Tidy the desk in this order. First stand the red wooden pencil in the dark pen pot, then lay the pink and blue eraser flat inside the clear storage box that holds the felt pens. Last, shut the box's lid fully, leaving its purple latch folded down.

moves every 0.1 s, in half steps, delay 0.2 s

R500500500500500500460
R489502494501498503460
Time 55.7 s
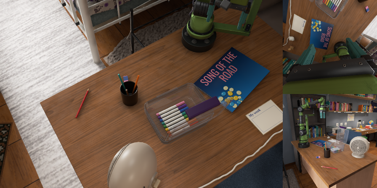C559 R563687434495600498405496531094e565658508

R472504488498496508460
R446506479497494514500
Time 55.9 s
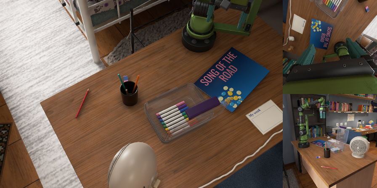C559 R563687434495600498405496531094e565658508

R418510466497492523460
R396512457498488530460
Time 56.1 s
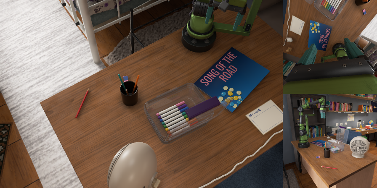C559 R560687432491600497405493529078e565658507

R380512453498484535500
R371510453498482538500
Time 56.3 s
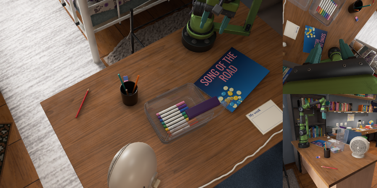C559 R550689428482598495405484526049e564658505

R368508454500480538500
R367506458504478540500
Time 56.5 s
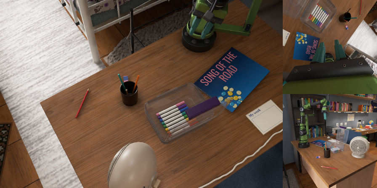C559 R537690423470595493406472521030e562659501

R365502461506478541500
R365500466508476540500
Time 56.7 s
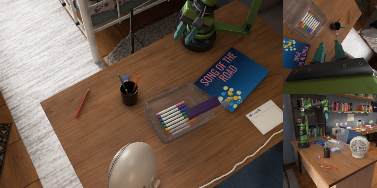C559 R523691418457590491410459513030e561659498

R364500467512474542500
R365498470516472542500
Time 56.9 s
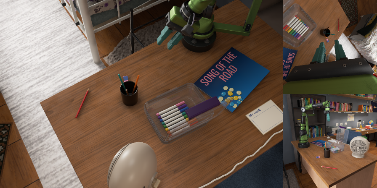C559 R508691414445583489416446505030e558660495

R364498472519470541500
R364500474521468542500
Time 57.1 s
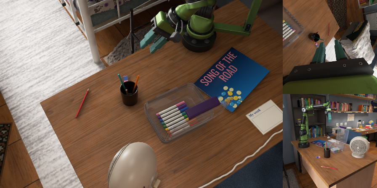C559 R494691410435575488425434494030e556660491

R368502476525466542500
R372506476530464543500
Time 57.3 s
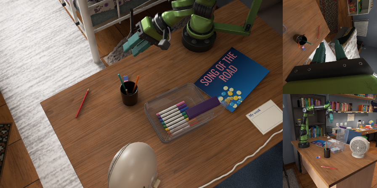C559 R479691407426565485437424481030e553662488

R378510479532462542500
R386520481536460539500
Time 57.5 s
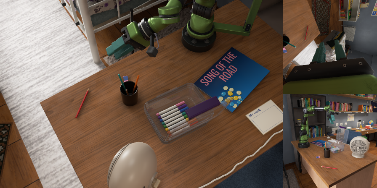C559 R465691405418555481453419466030e550663485

R396528484538458536500
R405538487540458532500e451520490
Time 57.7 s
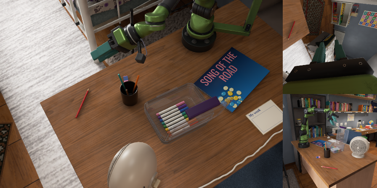C559 R452693402414545476471418451030e546665482

R414546491541458530500e447522493
R424556494542456528500
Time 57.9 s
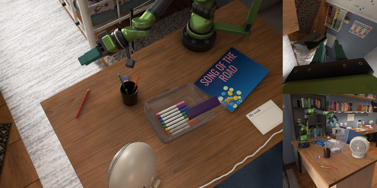C559 R442696401413538469490424436030e541667480

R434566497542454527500
R447570502539456520500
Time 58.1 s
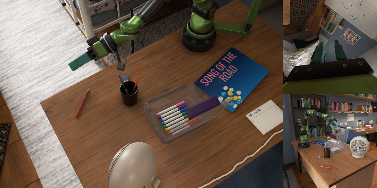C559 R433701400414534461508434425030e535669479

R461572506535460516500e453524507
R469572511534464513500e440524529
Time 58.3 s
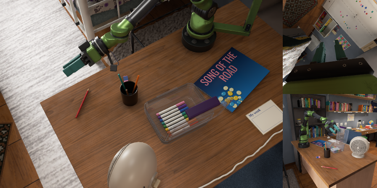C559 R426709399419533452527448419030e530672478

R477584518535462511500e428530551
R480590526533458510500e436532545
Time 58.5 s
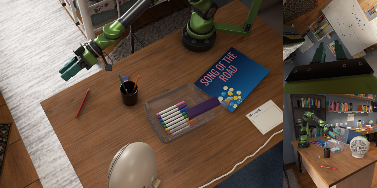C559 R422716400424535445541461418030e525674479

R490602533535452507500
R499612540537448506500e469530499
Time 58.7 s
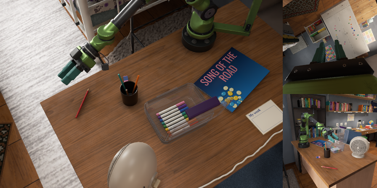C559 R420726402431540440554473420030e518677484

R509618552537448503500e473530491
R520618558531448501500e475532487
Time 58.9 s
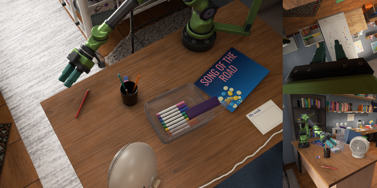C559 R419737406441546433569485429030e512681486

R528614562529452497500e475534487
R533610562525454495500e472538488
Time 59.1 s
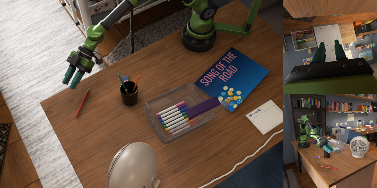C559 R420749412454555430581494442030e509684485

R529598549520462497500e472540490
R521586533515472497500
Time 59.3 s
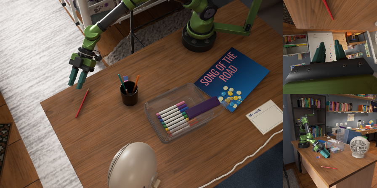C559 R423762419467562429590499457030e507688484

R511566517510484498500
R504544505
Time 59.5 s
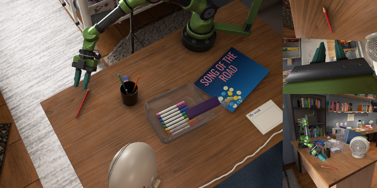C559 R426772424477567429595500469030e504692483

R502522496501498498500
R501508498
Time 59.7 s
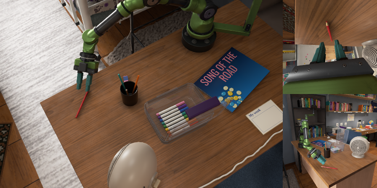C559 R427778425481569430597501474030e501696483

R500502500500500500500
hold
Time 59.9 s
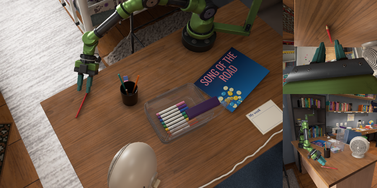C559 R427780425482570430597500475030e500697482

hold
R500504500
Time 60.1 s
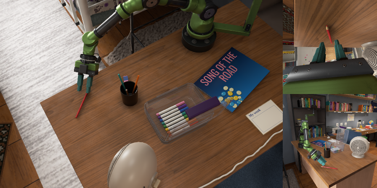C559 R427780425481569430597500474030e500697482

R502512501500502500500
R503520504
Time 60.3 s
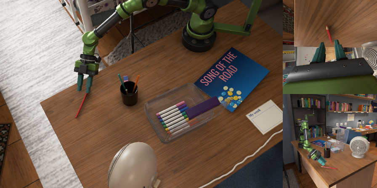C559 R427780425481569430597500474030e500697482

R504524505500502500500
R503524504e499510488
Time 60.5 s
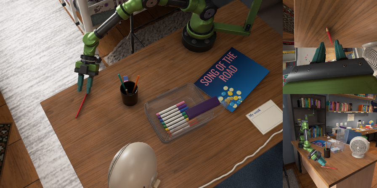C559 R427782425481569431596500474030e500698482

R501522503500502500500e501510485
R502516501
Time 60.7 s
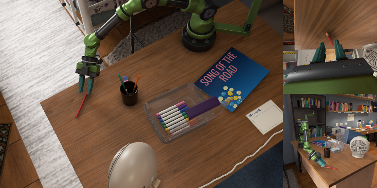C559 R427784426480569431596500473030e499698482

R500510500
hold
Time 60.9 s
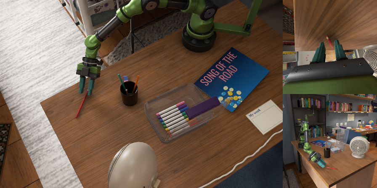C559 R428787426480569431596500472030e499700480

hold
hold
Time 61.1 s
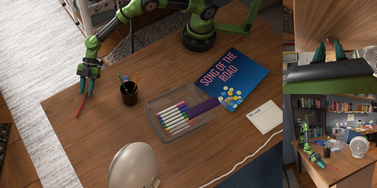C559 R428788426480569431596500472030e499700480

R500500500500500500470
hold
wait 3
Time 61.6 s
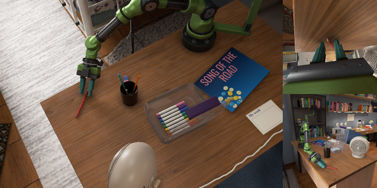C559 R428788426480569431596500472030e499700480

hold
hold
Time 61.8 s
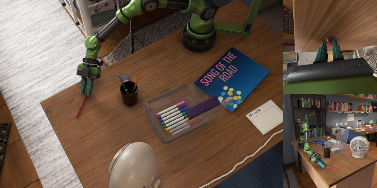C559 R428788426480569431596500472012e499700480

hold
R500492500
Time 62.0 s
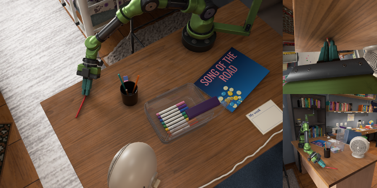C559 R428788426480569431596500472007e499700480

R500480500
R504462502503498504500
R509440505504492509500
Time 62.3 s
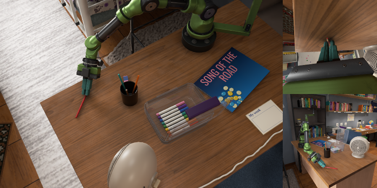C559 R428787426480569431596500472006e499700480

R515416506505484516500
R521398507509476523500
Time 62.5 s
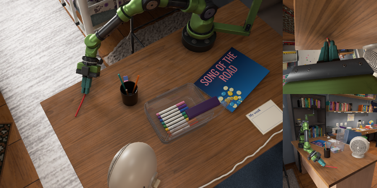C559 R428783426480570431596501473006e501698480

R528390510511470531500
R535392511515466537500
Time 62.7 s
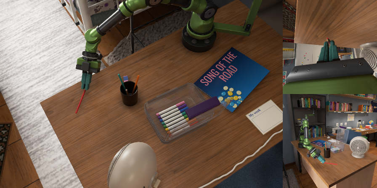C559 R429775426479570431597507478006e505692481

R536398512515462540500
R538404513516460542500
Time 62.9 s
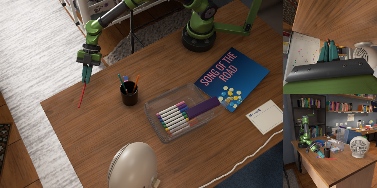C559 R432763428479570432598519489006e510684482

R537412515515460544500
R538420513515458544500
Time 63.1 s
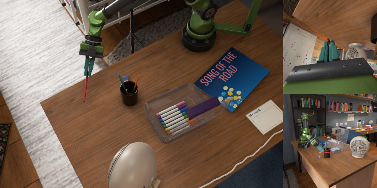C559 R436752429477570433594534504006e517677484

R538426513516458542500
R540432514516460542500
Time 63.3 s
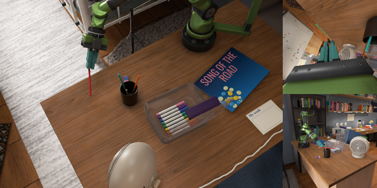C559 R440742431476570433585548519006e524672486

R540440514515460544500
R538446513517458545500
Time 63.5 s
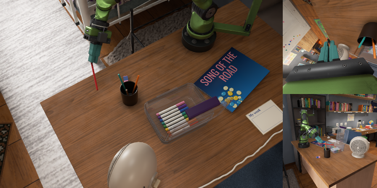C559 R444734432475570433572559535006e530668489

R539452511518458543500
R541458512516460542500
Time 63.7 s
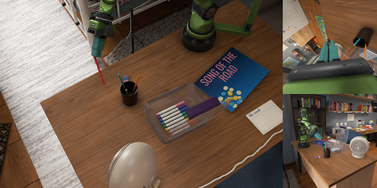C559 R449727434473570434556568548006e536665492

R540466514515460544500
R538474513515458544500
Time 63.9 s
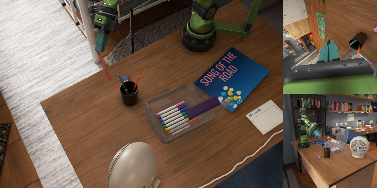C559 R453722435472569434535572560006e541662495

R539480511516458542500
R539484511518458543500
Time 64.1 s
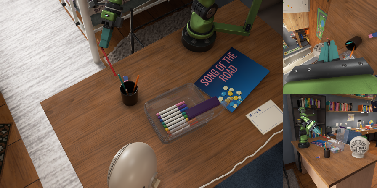C559 R457718437470568433514572568006e547661499

R541492512517458545500
R541498512515458544500
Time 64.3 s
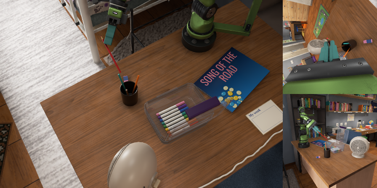C559 R461716438470567432492569572006e551660501

R541506512515460544500
R540512514516460542500
